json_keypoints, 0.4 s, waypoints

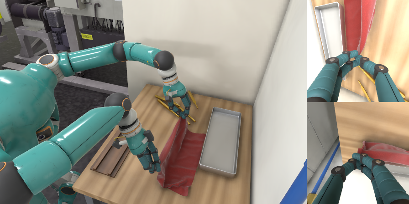R 578 -186 999, 44 -14 -89, 8 99 -12, 0, tips 0 7 141, 12 -5 145, -12 -5 144. L 670 87 994, 36 -12 -93, -88 28 -38, 0, tips 0 2 146, 12 -7 147, -12 -1 145. Base. Camera 606 -624 1583, -6 80 -60, 100 8 1
{"right": {"points": [526.2, -168.9, 1105.7, 577.7, -195.5, 1000.2, 579.2, -175.6, 997.9], "thumb": [0.0, 6.8, 141.0], "index": [11.5, -4.7, 144.5], "middle": [-11.5, -4.8, 143.9]}, "left": {"points": [626.7, 101.8, 1105.3, 660.9, 90.0, 990.4, 678.6, 84.4, 998.0], "thumb": [0.0, 2.4, 145.6], "index": [11.5, -7.2, 147.2], "middle": [-11.5, -0.8, 145.3]}, "base": [0.0, 0.0, 0.000]}

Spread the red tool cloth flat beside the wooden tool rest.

{"right": {"points": [505.0, -160.4, 1085.6, 545.1, -183.7, 974.4, 546.3, -163.8, 972.5], "thumb": [0.0, 18.8, 132.6], "index": [11.5, -18.7, 135.7], "middle": [-11.5, -17.0, 136.9]}, "left": {"points": [613.2, 105.8, 1102.9, 632.4, 99.0, 984.2, 650.9, 93.1, 989.2], "thumb": [0.0, -22.0, 130.0], "index": [11.5, 14.4, 136.5], "middle": [-11.5, 14.8, 136.0]}}
